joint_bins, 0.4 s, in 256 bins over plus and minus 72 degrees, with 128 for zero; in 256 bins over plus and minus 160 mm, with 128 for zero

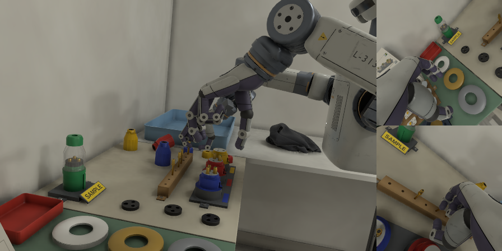R joints 97 20 -101 114 52 -85 101, 516 4 888, 6 0 -100, 100 -5 6, 9, tips 17 30 107, 18 65 107, 7 43 74, -10 41 66, -21 39 59. L joints 112 95 -85 124 94 -78 16, 415 386 1034, 0 0 -100, -97 26 0, 60, tips 15 -9 125, 24 -84 126, 6 -84 126, -10 -40 66, -22 -39 59. Torso joints 601. Camera 374 938 1171, 17 -96 -21, -98 -20 9

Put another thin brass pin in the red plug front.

123 108 129 96 132 119 138 25 128 128 128 128 128 128 128 128 128 128 128 128 128 128 129 128 128 128 128 128 128 128 158 128 128 128 128 128 128 128 128 128 128 128 128 128 128 128 127
